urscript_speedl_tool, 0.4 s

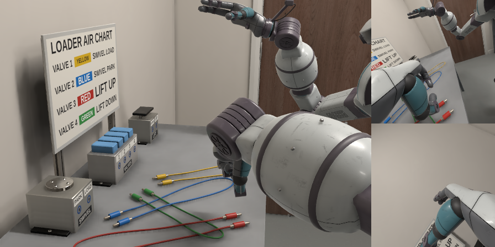R 101 39 1355, -83 -13 -54, -51 -23 83, 119, tips 21 -14 152, 30 130 154, 6 130 155. L 109 397 825, 7 97 25, 15 23 -96, 9, tips 24 -38 133, 26 -79 135, 9 -54 93. Camera 488, 0 30 96, 100 0 0

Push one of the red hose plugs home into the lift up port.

speedl(in_tool([0.000, 0.000, 0.000, 0.00, 0.00, 0.00]), a=5) # right
rq_move(0) # right
set_thumb([0.000, 0.000, 0.000]) # right
set_index([0.000, 0.000, 0.000]) # right
set_middle([0.000, 0.000, 0.000]) # right
speedl(in_tool([-0.026, 0.053, 0.033, -0.24, -0.03, -0.21]), a=5) # left
rq_move(237) # left
set_thumb([0.000, 0.000, 0.000]) # left
set_index([0.000, 0.000, 0.000]) # left
set_middle([0.000, 0.000, 0.000]) # left
